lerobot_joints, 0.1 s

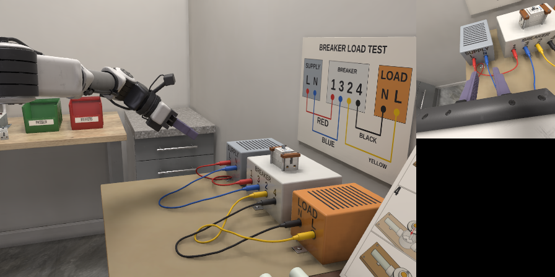R joints 78 97 -97 120 -141 63 81, 800 -202 158, 74 -30 -60, -38 -93 0, 30. Torso joints 632. Camera 213 -1001 401, 61 75 -25, 78 -63 -1
{"j1.pos": 78.4, "j2.pos": 96.5, "j3.pos": -96.9, "j4.pos": 120.5, "j5.pos": -140.7, "j6.pos": 63.5, "j7.pos": 81.1, "grip.pos": 28, "t1.pos": 632.0}

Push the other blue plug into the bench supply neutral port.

{"j1.pos": 80.1, "j2.pos": 97.8, "j3.pos": -95.2, "j4.pos": 123.7, "j5.pos": -138.9, "j6.pos": 65.1, "j7.pos": 81.5, "grip.pos": 28, "t1.pos": 632.1}
